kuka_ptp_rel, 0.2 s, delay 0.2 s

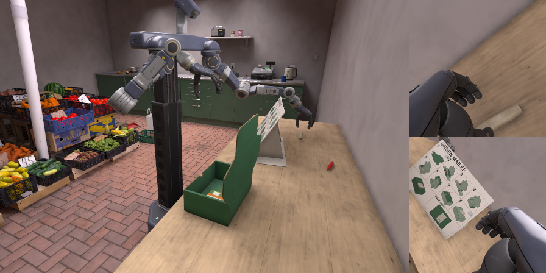R joints 78 63 -53 130 92 -88 -3, 358 -197 344, 12 12 -99, 69 71 17, 76, tips 15 1 124, 21 92 126, 4 92 125, -12 93 122, -27 94 107. L joints 50 54 -52 48 39 -51 1, 630 478 75, 0 0 -100, -97 -26 0, 49, tips 15 -15 125, 21 -79 126, 4 -79 125, -12 -80 122, -28 -81 109. Torso joints 664. Base. Camera 943 -1003 503, -56 75 -34, 80 60 1

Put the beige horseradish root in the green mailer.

R: PTP_REL {A1 0.06, A2 -0.07, A3 -0.03, A4 -0.01, A5 -0.01, A6 -0.01, A7 -0.09}
R: GRIP(75.6)
L: PTP_REL {A1 -0.46, A2 -1.24, A3 0.15, A4 -2.90, A5 0.98, A6 3.09, A7 -2.67}
L: GRIP(48.9)
